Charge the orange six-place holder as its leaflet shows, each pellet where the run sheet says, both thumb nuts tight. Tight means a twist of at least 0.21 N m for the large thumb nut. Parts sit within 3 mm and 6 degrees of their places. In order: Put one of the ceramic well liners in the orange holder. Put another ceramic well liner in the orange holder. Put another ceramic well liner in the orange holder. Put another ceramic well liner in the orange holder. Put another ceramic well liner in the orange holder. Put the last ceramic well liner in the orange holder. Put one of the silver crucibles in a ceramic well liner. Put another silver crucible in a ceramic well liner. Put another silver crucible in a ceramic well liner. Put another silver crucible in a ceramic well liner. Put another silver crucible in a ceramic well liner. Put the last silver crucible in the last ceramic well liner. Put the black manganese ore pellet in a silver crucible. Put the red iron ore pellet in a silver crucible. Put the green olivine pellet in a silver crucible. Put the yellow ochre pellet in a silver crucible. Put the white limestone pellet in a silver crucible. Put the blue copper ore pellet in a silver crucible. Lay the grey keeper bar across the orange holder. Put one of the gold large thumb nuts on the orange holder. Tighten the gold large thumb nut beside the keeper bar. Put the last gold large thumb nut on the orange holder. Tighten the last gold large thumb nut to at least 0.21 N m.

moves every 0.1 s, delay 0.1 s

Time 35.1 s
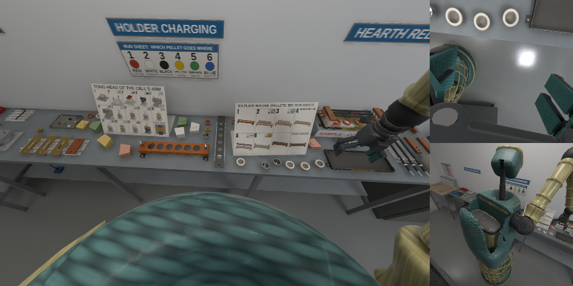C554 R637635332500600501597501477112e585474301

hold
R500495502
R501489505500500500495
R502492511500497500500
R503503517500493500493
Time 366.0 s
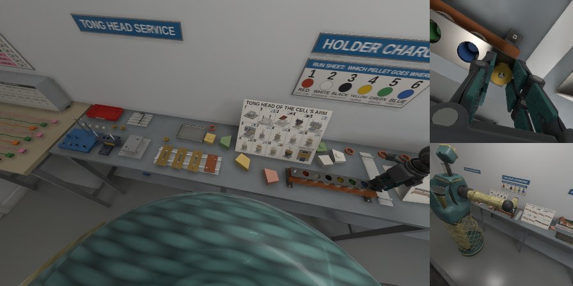C554 R686670316499600500600501496026e684571203

R500499500500551497500
R500499500500551498500
R500499500500549498500
R500499500500542498500
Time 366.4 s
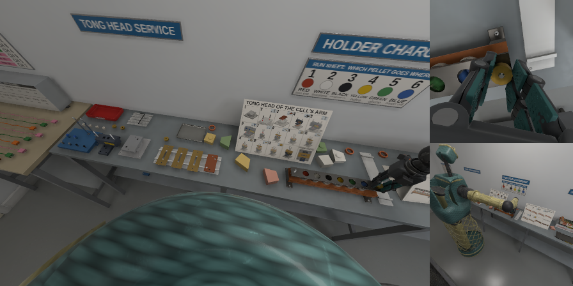C554 R686670316499600500569501428026e684573202

R500499500500534499500
R500499500499531499500
R500499500499530499500
R500499500500530499500
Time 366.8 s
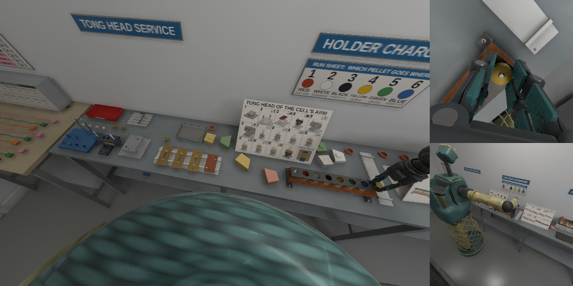C554 R686670316500600500515500401026e684572203

R500499500500530499500
R500499500500529499500
R499499500500530499500
R499499500500530499500
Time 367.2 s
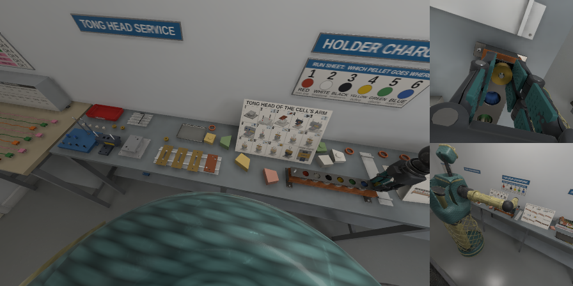C554 R686670316500600500471500404025e684572202

R499499500500528499500
R500499500500521499500
R500499500500514499500
R500499500500511500500
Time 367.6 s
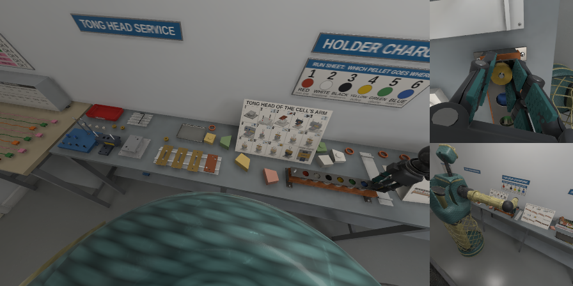C554 R686670316500600500440500420025e684572202

R500499500500511500500
R499499500500500500500
hold
hold
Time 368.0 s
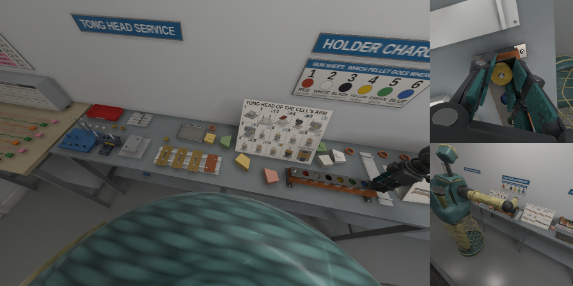C554 R686670316500600500435500424025e684573202

hold
hold
R499499500500499500519
hold
hold
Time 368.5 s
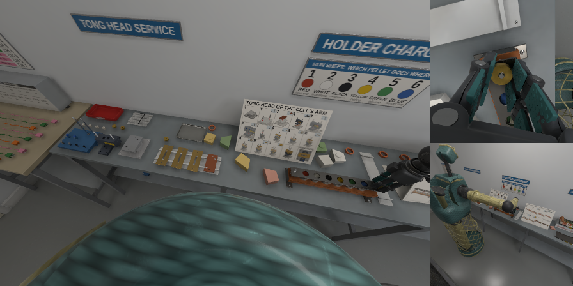C554 R686670316500600500436500423030e684573202

hold
hold
R498494500
R495484501
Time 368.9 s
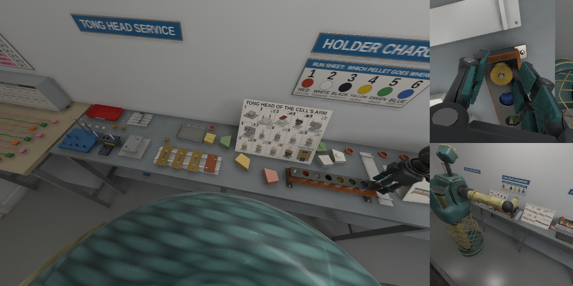C554 R685669316500600500436500423044e683574201

R489478503
R481479506500499500500
R472483509499496500500e503478511
R463486512499492500500e504469519
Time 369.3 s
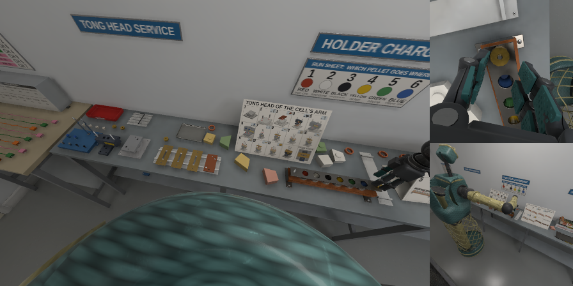C554 R677661318500600500438500422044e682573202

R454489515500489500500e502460526
R444493517500487500500e501453537
R443497518500487500500e498457542
R443500519500487500500e496464544
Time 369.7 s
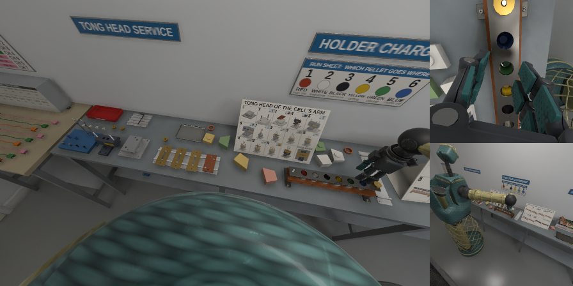C554 R655659325500600500453500412044e680554219

R444501519500487500500
R444502518500487501500
R445504517501487501500e491483543
R447505517501487501500e490488543
